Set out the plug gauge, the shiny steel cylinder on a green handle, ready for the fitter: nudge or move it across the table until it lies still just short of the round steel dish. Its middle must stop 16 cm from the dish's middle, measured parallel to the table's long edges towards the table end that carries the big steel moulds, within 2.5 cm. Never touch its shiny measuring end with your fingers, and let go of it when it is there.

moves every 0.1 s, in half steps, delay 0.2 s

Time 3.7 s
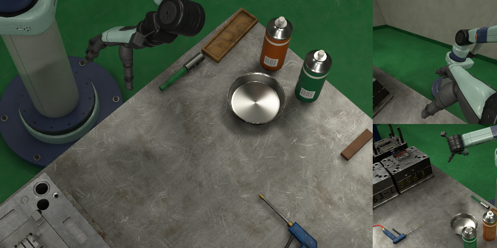C564 R460796424470586460419499558096t515488623i521606624m504606625r487607622l472604602e467750519

hold
Rm500498500
Ri498500500m500481499r500489501l500498501
Ri496500500m500456485r500458494l502476507
Ri495500500m502445462r502437467l506446496
Rm502460457r503450448l507440468
Ri498500500m502483470l505462455
Rl501489465
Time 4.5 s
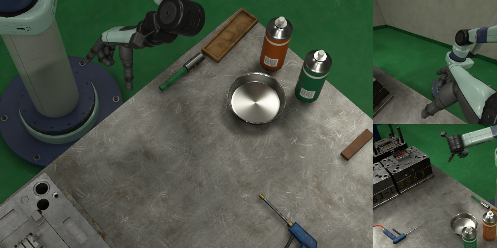C564 R460796424470586460419499558076t515488623i517605624m505552599r489549602l476561605e467750519

Rm500499494l500500486
Rt500501500i500499500m500500495r500501495l500501494
R500500503499494502500t500512501i500489501
R503500507497486500500t500515501i500487501
R505502513494474501500t500515501i500485501
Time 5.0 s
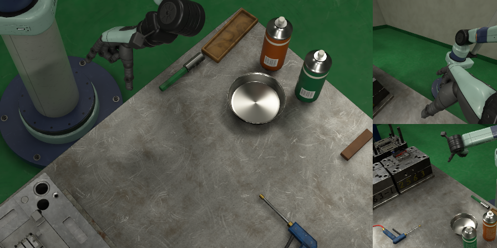C564 R460796424470586460419499558070t515489623i515604624m506543575r490540568l478538561e467750519

R507504517493464503500t500513500i500486500
R508506520493458503500t500514500i500487500
R508506520492458501500t500502500i500498500
R508508520492458501500t500512499i500490499m500500499r500500498l500501499
R508512520492456501500t500503500i500495500m501500500r500500499
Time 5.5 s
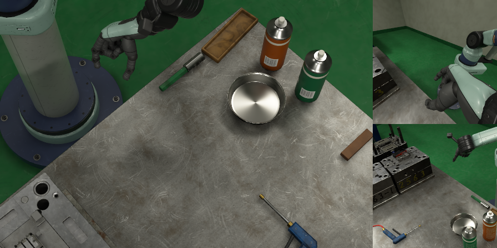C564 R462796426480584450407500537035t515512624i516581625m506544574r490540566l479539560e464748530

R508514520492456501500m500500501
R508514520493456500500t500506499i500493499m500500499
R508516520493458500500t501520496i502480496m500500497r500500498l501500498
R506518519494458498500t500506499i500495499m500500499r500500501l501500500
R506520519492458497500t500493501i499509501m500500501l500500501
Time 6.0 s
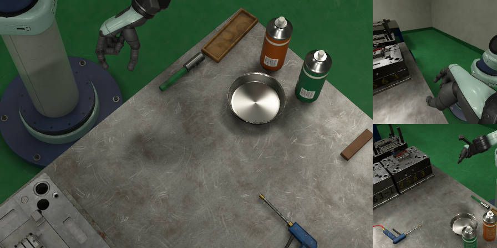C564 R465799431499581441400501503022t515520624i516571625m506544574r490540565l478540559e456745548

R506520519492456497500t499488502m500500502
R507522517494456498500i499508501
R507522517494456498500
R507524517495456497500
R506526519495456497500
